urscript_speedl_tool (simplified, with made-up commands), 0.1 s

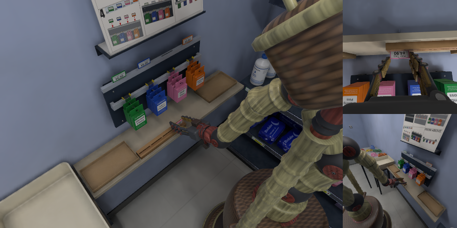R 9 881 684, -59 47 66, -75 0 -66, 59. Base. Camera 935, -3 77 64, 100 3 0

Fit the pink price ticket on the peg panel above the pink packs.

speedl(in_tool([-0.022, 0.000, -0.011, 0.00, 0.00, 0.00]), a=5)
rq_move(156)
set_base([0.000, 0.000, 0.00])
